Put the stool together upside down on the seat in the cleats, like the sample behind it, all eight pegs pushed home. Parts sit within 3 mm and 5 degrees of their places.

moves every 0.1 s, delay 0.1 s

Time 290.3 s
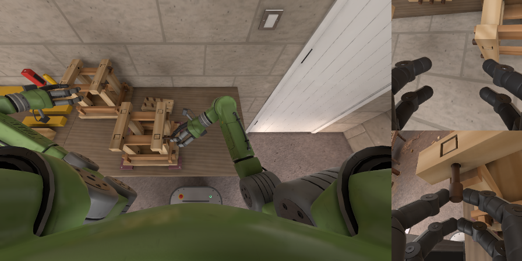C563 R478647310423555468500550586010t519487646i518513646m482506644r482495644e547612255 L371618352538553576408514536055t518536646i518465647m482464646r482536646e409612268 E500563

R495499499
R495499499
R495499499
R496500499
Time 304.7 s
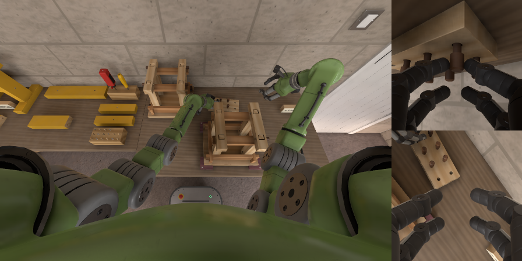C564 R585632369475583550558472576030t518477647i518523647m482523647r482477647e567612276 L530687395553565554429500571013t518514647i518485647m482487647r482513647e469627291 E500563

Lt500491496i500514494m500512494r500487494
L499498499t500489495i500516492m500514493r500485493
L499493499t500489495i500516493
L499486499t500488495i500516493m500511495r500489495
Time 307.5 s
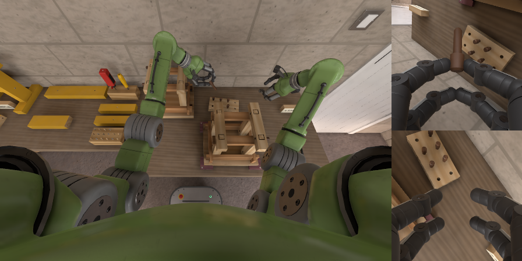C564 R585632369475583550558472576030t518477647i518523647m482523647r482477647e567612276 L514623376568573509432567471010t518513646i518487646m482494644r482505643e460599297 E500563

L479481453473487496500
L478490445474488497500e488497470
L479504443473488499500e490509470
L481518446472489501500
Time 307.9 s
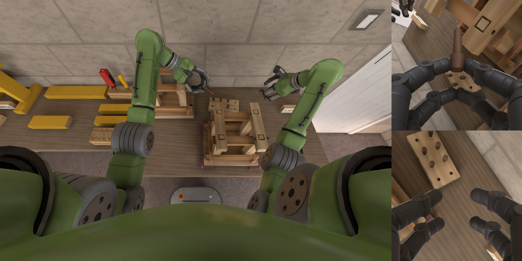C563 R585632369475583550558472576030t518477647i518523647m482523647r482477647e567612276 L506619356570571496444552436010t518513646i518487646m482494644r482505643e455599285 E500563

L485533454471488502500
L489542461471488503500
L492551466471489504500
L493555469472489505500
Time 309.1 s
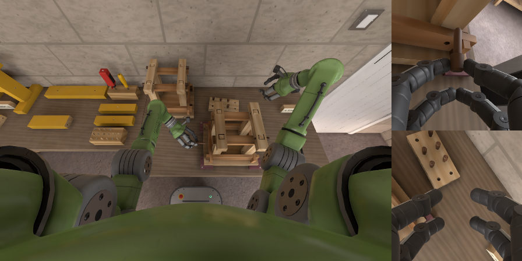C564 R585632370475583550558472576030t518477647i518523647m482523647r482477647e567612276 L497683314566557451491442419010t518513646i518487646m482494644r482505643e452614275 E500563

L505532483486494507500
L512520489491496505500
L510509494
L504503497499499501500
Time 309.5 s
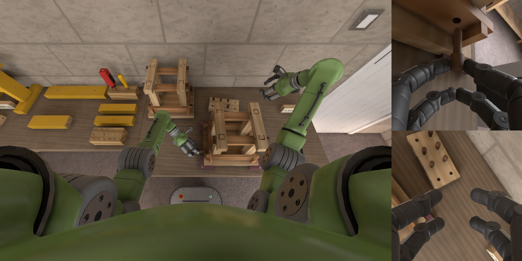C564 R585632370475583550558472576030t518477647i518523647m482523647r482477647e567612276 L500693309565554446500429429010t518513646i518487646m482494644r482505643e454617277 E500563

hold
L499499500
hold
L501499500
L503499499
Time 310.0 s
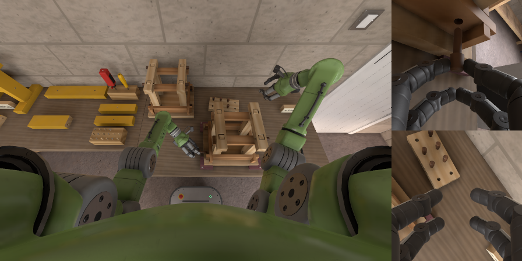C564 R585632370475583550558472576030t518477647i518523647m482523647r482477647e567612276 L501693309565554447501429429010t518513646i518487646m482494644r482505643e454617277 E500563

L504498499500500499500
L504498499
L503499499
L503499499
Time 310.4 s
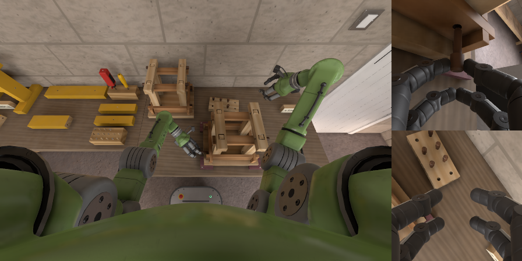C564 R585632370475583550558472576030t518477647i518523647m482523647r482477647e567612276 L503692309565553447500429429010t518513646i518487646m482494644r482505643e454617277 E500563

L503499499
L503499499
L503500499
L503500499
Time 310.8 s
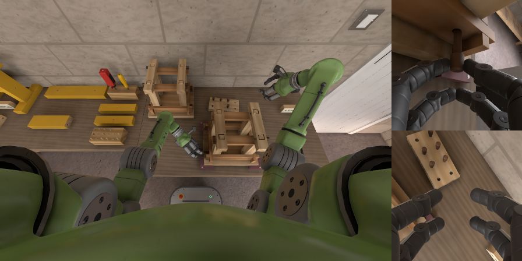C564 R585632370475583550558472576030t518477647i518523647m482523647r482477647e567612276 L504692309565553447500429429010t518513646i518487646m482494644r482505643e455617277 E500563

L504499499
L505499499
L506499499
L505500499
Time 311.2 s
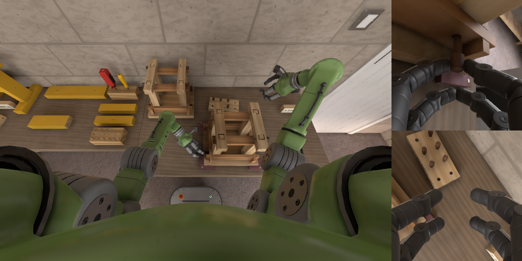C564 R585632370475583550558472576030t518477647i518523647m482523647r482477647e567612276 L506692309565553447500429429010t518513646i518487646m482494644r482505643e456618278 E500563

L505499499
L505499499
L506499499
L506499499
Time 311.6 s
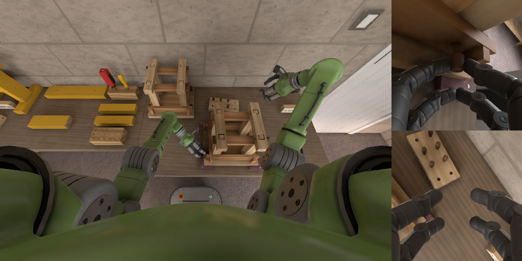C564 R585632370475583550558472576030t518477647i518523647m482523647r482477647e567612276 L509692309565553447500429429010t518513646i518487646m482494644r482505643e457618278 E500563

L505499499
L505499499
L505499499
L505499499t500489495i500518491
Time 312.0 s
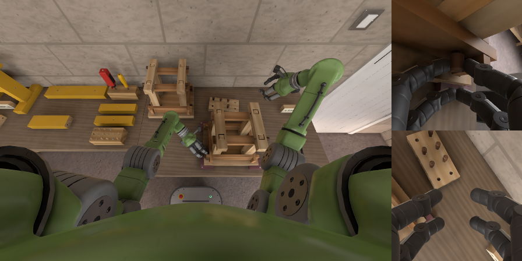C564 R585632370475583550558472576030t518477647i518523647m482523647r482477647e567612276 L511692309565554447500429429010t518513646i518487646m482494644r482505643e458618278 E500563

L503499499
hold
hold
Lt500494498i500510496m500506497r500494497
Lt500501500i500501500m500501500r500499500
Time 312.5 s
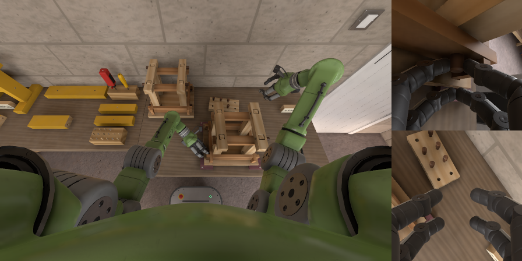C564 R585632370475583550558472576030t518477647i518523647m482523647r482477647e567612276 L512692309565553447500429429010t518513646i518486645m482494644r482505643e458618278 E500563

Li500499500m500499500r500501500
Lt500502500i500499500m500499500r500502500
L500500499t500502500i500498500m500498500r500502500
Lt500503500i500498500m500497500r500503500
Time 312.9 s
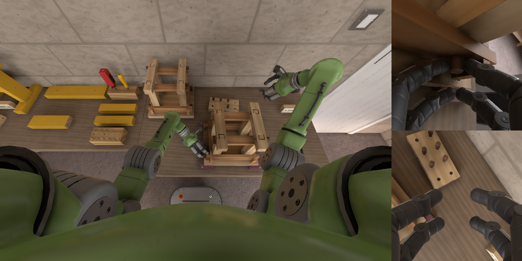C564 R585632370475583550558472576030t518477647i518523647m482523647r482477647e567612276 L512692309566553447500429429015t518515646i518484646m482492644r482507644e458618278 E500563

Lt500505500i500495500m500491501r500509501
Lm500490502r500511502
Lm500491502r500510502
Lt500502501i500499501
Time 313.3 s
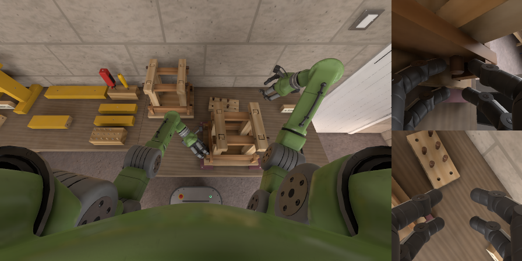C564 R585632370475583550558472576030t518477647i518523647m482523647r482477647e567612276 L512692309566553447500429429024t518519646i518480646m482483646r482517645e458618278 E500563

R498500500501497498500t500502499i500497499m500496499r500503499 L497496502i500499501m500496501
R496502501502490494500t500506499i500491498m500491498r500508498 L493490508t501502501r500502501
R494504503504483490500t500501500i500498500m500498500r500502500 L484485514501500500500
R493505505505478486500i500501501m500502501r500499501 L471483517502499501500
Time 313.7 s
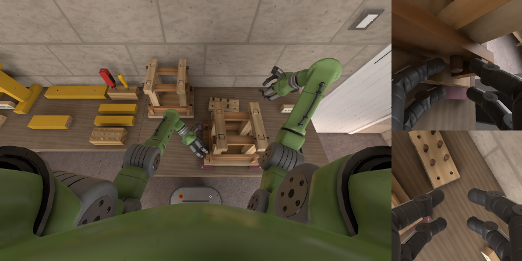C563 R584633371475583549545465582021t518481646i518518646m482517646r482482645e567613277 L509689313566554447500430429026t519521647i518479647m482479647r482521647e457616280 E500563

R492505506506475484500i500504501m500504501 L463481523507496504500
R491505506506474484500 L463476532515491509500
R491505505506474484500 L465472539520487512500
R491506504506474484500 L468470542522486513500
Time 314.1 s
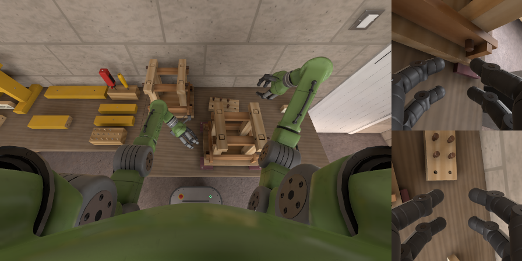C564 R581636373476585547503452588027t518479646i518521647m482521647r482479647e566615280 L494680326564569466516445418026t519521647i518479647m482479647r482521647e452611274 E500563

R491507505506474484500 L469471543523485513500
R491508507506474484500 L470472544523485514500
R489510509505474485500 L470472544523485514500
R486513512505475484500 L470472544523486513500
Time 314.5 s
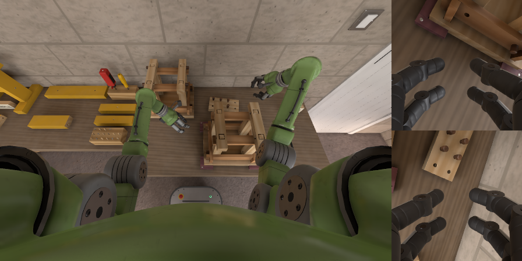C563 R577640377478587545460450577027t518479646i518522647m482521647r482479647e565618283 L481668346552585505542479412026t519521647i518479647m482479647r482521647e450608266 E500563

R481516515506475484500 L472475540522487512500
R476520518506474484500 L475478535520488511500
R473523521506474484500 L480482528516490510500
R470527523506474484500 L484485523513491508500
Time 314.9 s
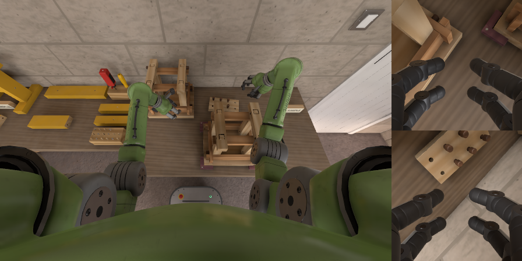C563 R568649385482588545425458551027t518479646i518522647m482521647r482479647e561621287 L470659362535587536558510419026t519521647i518479647m482479647r482521647e450609262 E500563

R469529525507474484500 L488489519511493506500
R469529526507474484500 L490491515509495505500
R469529525506474484500 L493494509506497503500
R468528525506474484500 L497497503503498501500
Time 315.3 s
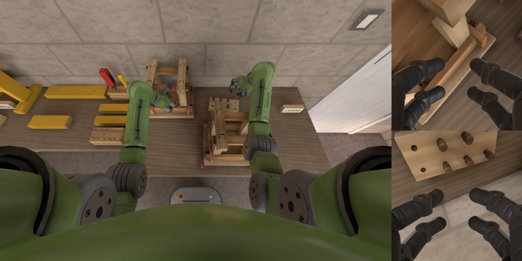C564 R555661396485588545404476514027t518479646i518522647m482521647r482479647e556623292 L465655369526583549563524426026t519521647i518479647m482479647r482521647e451610261 E500563

R469528524506475485500 Le500529506
R472528522506477486500 L500499499
R478528517505481489500
R485527512504487492500
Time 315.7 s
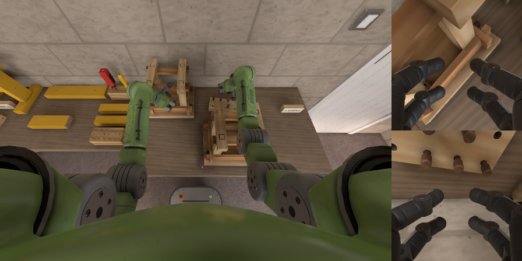C564 R544673405487587547402495480027t518479646i518522647m482521647r482479647e551622298 L465655369525583550563525427026t519521647i518479647m482479647r482521647e451611261 E500563

R492521506503493496500
R497510501
hold
hold
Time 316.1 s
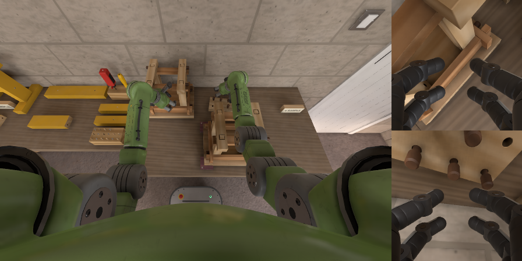C564 R542679407487587548403500474027t518479646i518522647m482521647r482479647e550622299 L465655369525583550563525427026t519521647i518479647m482479647r482521647e451611261 E500563

R500499499500500500500
hold
hold
hold
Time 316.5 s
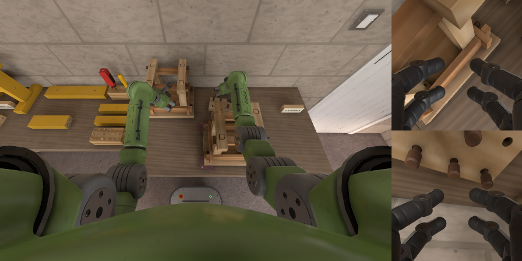C564 R542679407487587548403500474027t518479646i518522647m482521647r482479647e550622300 L465655369525583550563525427026t519521647i518479647m482479647r482521647e451611261 E500563

hold
L501499498
R500499498
hold
hold
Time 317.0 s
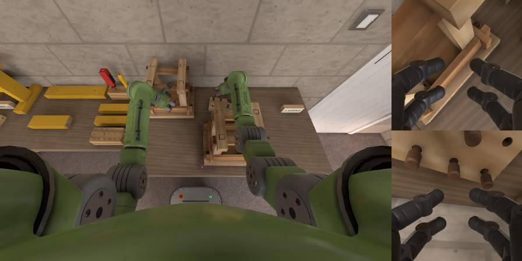C564 R542679407487587548403500474027t518479646i518522647m482521647r482479647e550622299 L465655369525583550563525427026t519521647i518479647m482479647r482521647e451611261 E500563

hold
R501509500
R502518500499501501500
R502521499
R501516499t500502500i500497500m500497500r500503500
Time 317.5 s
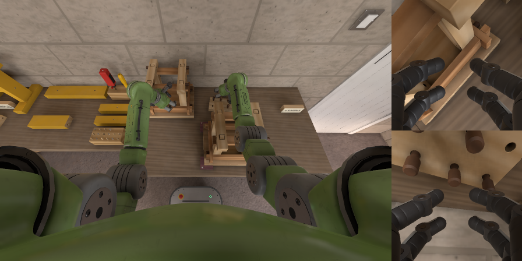C564 R542684407486587547403499475027t518479646i518522647m482521647r482479647e550622301 L465655369525583550563525427026t519521647i518479647m482479647r482521647e451611261 E500563

R500509498t500508500i500492500m500495500r500505500
Rt500509500i500495500m500495500r500505500
Rt500504500i500495500m500495500r500505500
R500499499t500503500i500495500m500495500r500505500
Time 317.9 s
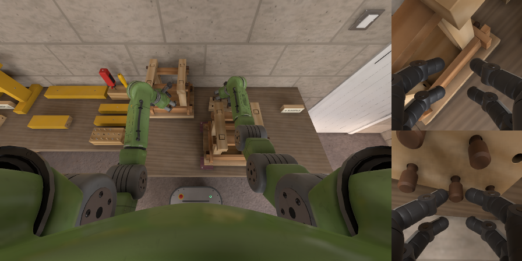C564 R542688407486587547403499475014t518486646i518516647m482517647r482483647e550622301 L465655369525583550563525427026t519521647i518479647m482479647r482521647e451611261 E500563

Ri500496499m500497499r500503499
Rt500508497i500490496m500491496r500509496
Rt500513494i500483492m500485493r500515493
R500498499t500514494i500482492m500485493r500515493 L498498498
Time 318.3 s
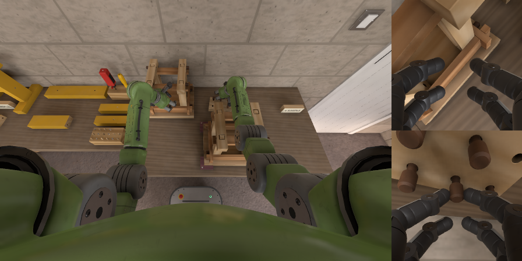C564 R542688407486587547403499475011t518487646i518514647m482510644r482491645e550622301 L465655369525583550563525427026t519521647i518479647m482479647r482521647e451611261 E500563

R500492499t500514494i500481492m500488495r500512495 L487490495
R500485498 L474480492
R499480498 L462470489
R499476499m500490495r500510495 L454465487
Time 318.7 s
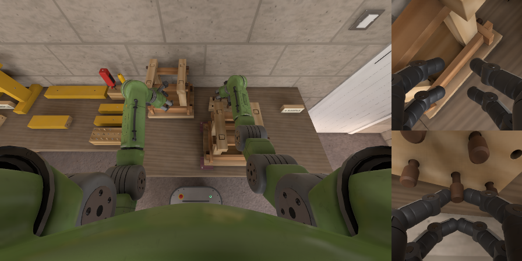C564 R542684407486587547403498475010t518488646i518514646m482506643r482495643e550622300 L458649367525583550563525427026t519521647i518479647m482479647r482521647e449609259 E500563

R499472499t500512495i500482493m500491496r500509496 L449462486
R497467498500499498500 L448462486
R483465492497497493500i500483493m500492496r500508496 L447463487
R468466484494494487500t500511495i500484493 L445466487
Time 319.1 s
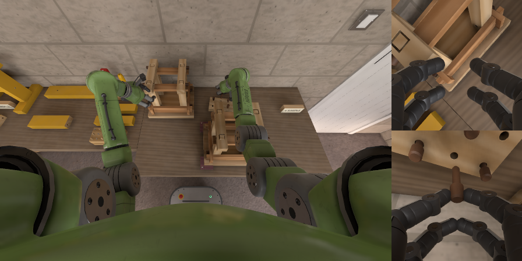C564 R541672407488587547403501474010t518488646i518514646m482506643r482494643e548620300 L437634362525583550563525427026t519521647i518479647m482479647r482521647e444608262 E500563

R456470477492492481500m500493497r500507497 L441479489
R450475470491491477500t500511496i500485494m500494497 L441496491
R453480462490490475500 L452521497
R461484457489490475500r500506497 L467543505
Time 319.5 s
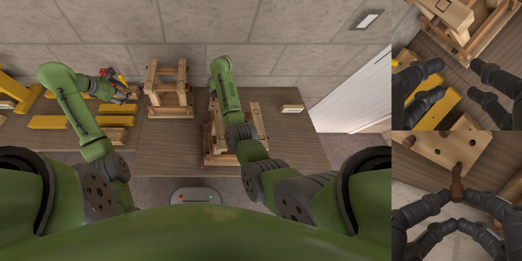C564 R523660396508593537411523462010t518488646i518514646m482506643r482494644e535617298 L414628358526583550563525426026t519521647i518479647m482479647r482521647e436605267 E500563

R472488457490491478500t500510495i500486494 L489554514
R481491460491492481500t500510496i500487495m500495498r500505498 L507554520
R488494466493493484500t500509496i500488495m500496498r500504498 L521541522
R492497471494495487500 L526527520
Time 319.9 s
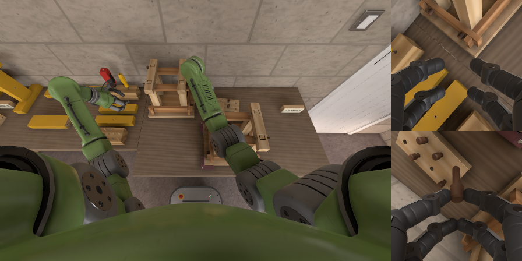C564 R513655379532590528427543447010t518488646i518514646m482506643r482494644e526616293 L410650364526583549563524426026t519521647i518479647m482479647r482521647e436613270 E500563

R494498476495496490500 L519513512
R495498481496497492500
R497498489
R499499495 L501499499
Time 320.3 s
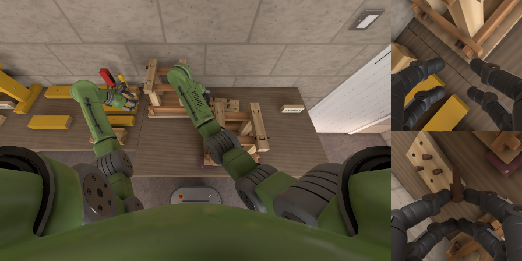C564 R510654370543587525436549441011t518488646i518514647m482507643r482494644e523616289 L415655369525583549563525426026t519521647i518479647m482479647r482521647e436615271 E500563

R501500498499500500500t500510496i500486495m500495498r500505498
hold
hold
hold
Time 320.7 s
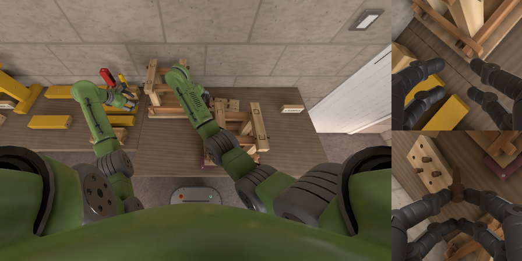C564 R510655370543587524436549440010t518488646i518514647m482506643r482494644e523616290 L416655369525583550563525427026t519521647i518479647m482479647r482521647e437615271 E500563

L502498499
hold
hold
R502500499t500509496i500487495m500496498r500504498
hold
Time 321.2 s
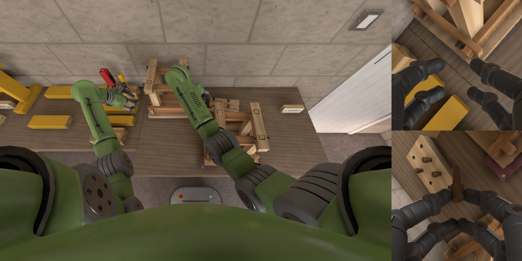C564 R510655370543587524436548440010t518488646i518514647m482506643r482494644e523616290 L416655369525583550563525427026t519521647i518479647m482479647r482521647e437615271 E500563

hold
B497502500
B488507500
B476515500
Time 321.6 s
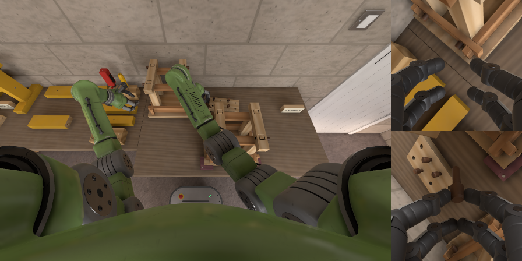C564 R510655369543587524436548440011t518488646i518514647m482507643r482494644e522616288 L416655369525583549563525427026t519521647i518479647m482479647r482521647e436614269 E500563

B465523500
B456530500
B450533500
B448534500
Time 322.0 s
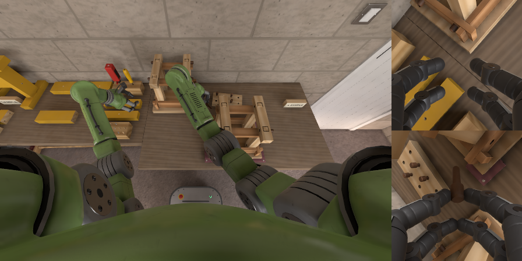C564 R510655368543587524436548440011t518488646i518514647m482507643r482494644e520616285 L415655368525583550563525427026t519521647i518479647m482479647r482521647e434614266 E500563

B452532500
R503501503500500500500 B458528499
B467521499
Rt500510496m500495498r500505498 B478514500
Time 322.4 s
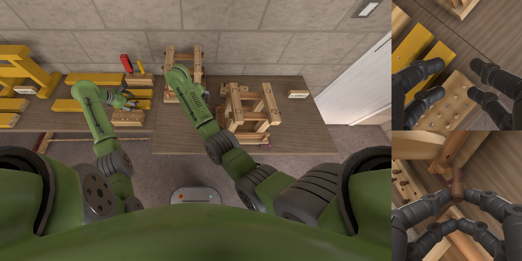C563 R511654371544586525436549440011t518488646i518514647m482507643r482494644e523616290 L417655370526583550563525427026t519521647i518479647m482479647r482521647e437615272 E500563

hold
hold
R502502502
hold
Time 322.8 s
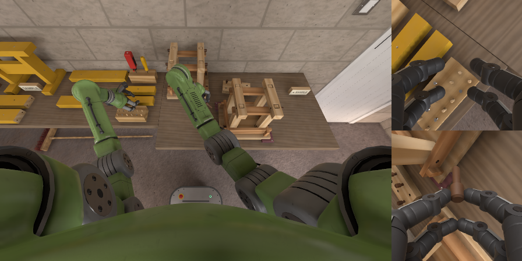C563 R511654371543587525436549440010t518488646i518514647m482507643r482494644e523616291 L416655370525583550563525427026t519521647i518479647m482479647r482521647e437615272 E500563

hold
hold
hold
hold
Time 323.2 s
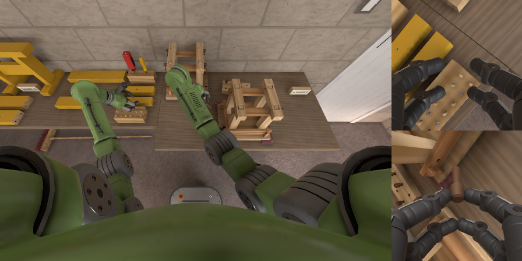C564 R511655369543587525436549440010t518488646i518514647m482507643r482494644e523616289 L416655369525583550563525427026t519521647i518479647m482479647r482521647e437615271 E500563

hold
L503500501
hold
R502498496499499497500
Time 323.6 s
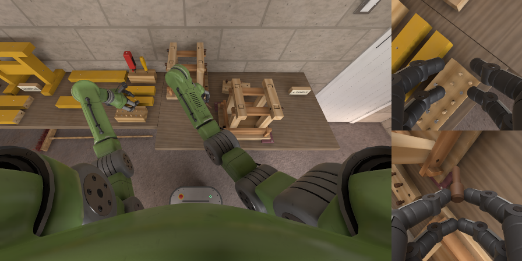C564 R511655370543587524436549440010t518488646i518514647m482507643r482494644e523616289 L416655369525583550563525427026t519521647i518479647m482479647r482521647e437615271 E500563

R504496491497497492500 L500498498
R507495487494494486500
R510494483492492481500
R513493481490491477500
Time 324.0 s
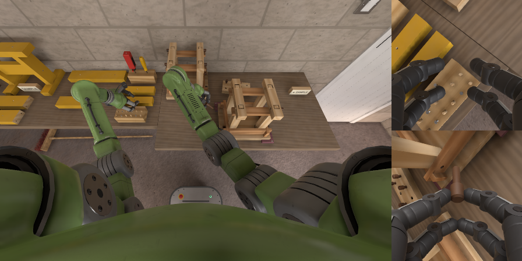C564 R513653366554581522448553434010t518488646i518514647m482507643r482494644e521616288 L416655369525583550563525427026t519521647i518479647m482479647r482521647e437615271 E500563

R514493479488490474500 L501499499
R516492478488490472500
R519492476488489472500
R524493479490491477500
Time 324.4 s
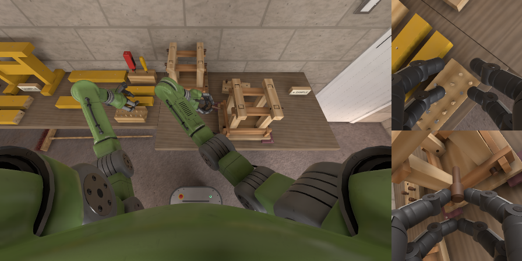C564 R520650358578559521480555419010t518488646i518514647m482507643r482494644e519619283 L416655369525583550563525427026t519521647i518479647m482479647r482521647e437615271 E500563

R530495486493494484500
R529497492497497491500
R521499497499499496500
R512500499
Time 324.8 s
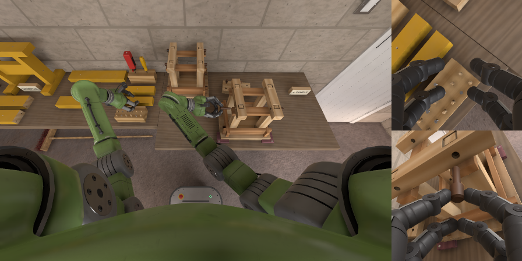C563 R531647353587544523497550413010t518488646i518514647m482507643r482494644e524625278 L416655369525583550563525427026t519521647i518479647m482479647r482521647e437615271 E500563

hold
R501499499
hold
hold
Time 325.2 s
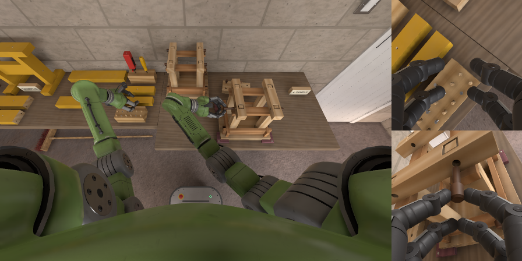C564 R532648353587544523498550413010t518488646i518514647m482507643r482494644e525625277 L416655369525583550563525427026t519521647i518479647m482479647r482521647e437614271 E500563

hold
hold
R503499499
R505499498
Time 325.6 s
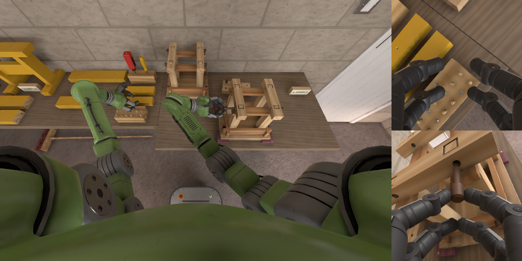C564 R533647353587544523498550413010t518488646i518514647m482507643r482494644e525625277 L416655369525583550563525427026t519521647i518479647m482479647r482521647e437614271 E500563

R506499498500501500500
R506500498
R506500499
R505500499
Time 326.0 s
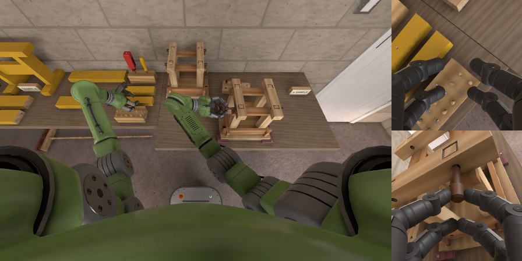C564 R535647353587544522497550413010t518488646i518514647m482507643r482494644e526625277 L416655369525583550563525427026t519521647i518479647m482479647r482521647e437615271 E500563

R505500499
R505499499
R505499499
R506499499
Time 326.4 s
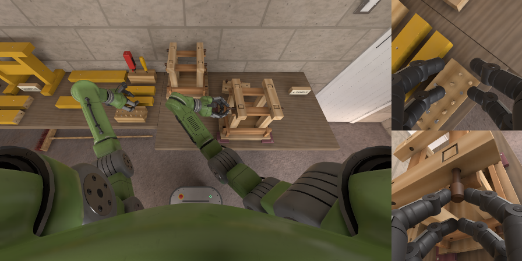C564 R536647353587544522497550413010t518488646i518514647m482507643r482494644e527626276 L416655369525583550563525427026t519521647i518479647m482479647r482521647e437615271 E500563

R506499498
R507500498
R507500499
R507500499
